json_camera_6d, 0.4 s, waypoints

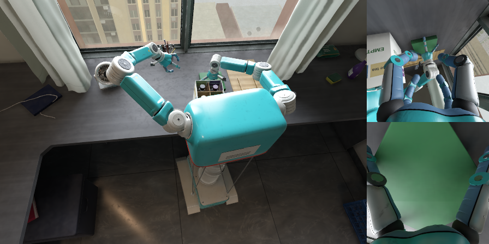R 205 -286 1518, -3 49 87, -99 9 -8, 126, tips 0 -102 102, 103 0 102, 0 103 102, -102 0 102. L -52 -349 1265, 58 13 80, -65 -51 56, 56, tips 0 35 123, 35 0 124, 0 -35 123, -35 0 123. Base. Camera 1930, 4 -50 -87
{"right": {"position": [0.205, -0.286, 1.518], "rotation": [0.120, 0.866, -0.486, -0.992, 0.091, -0.082], "gripper": 0.126, "thumb": [0.000, -0.102, 0.102], "index": [0.103, 0.000, 0.102], "middle": [0.000, 0.103, 0.102], "ring": [-0.102, 0.000, 0.102]}, "left": {"position": [-0.052, -0.349, 1.265], "rotation": [-0.488, 0.847, 0.210, -0.652, -0.514, 0.557], "gripper": 0.056, "thumb": [0.000, 0.035, 0.123], "index": [0.035, 0.000, 0.124], "middle": [0.000, -0.035, 0.123], "ring": [-0.035, 0.000, 0.123]}, "base": [0.000, 0.000, 0.000]}

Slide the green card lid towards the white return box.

{"right": {"position": [0.205, -0.287, 1.516], "rotation": [0.127, 0.861, -0.492, -0.992, 0.097, -0.086], "gripper": 0.126, "thumb": [0.000, -0.105, 0.098], "index": [0.106, 0.000, 0.099], "middle": [0.000, 0.105, 0.099], "ring": [-0.105, 0.000, 0.098]}, "left": {"position": [-0.053, -0.349, 1.265], "rotation": [-0.491, 0.846, 0.209, -0.651, -0.515, 0.558], "gripper": 0.056, "thumb": [0.000, 0.035, 0.123], "index": [0.035, 0.000, 0.123], "middle": [0.000, -0.035, 0.123], "ring": [-0.035, 0.000, 0.123]}, "base": [0.000, 0.000, 0.000]}
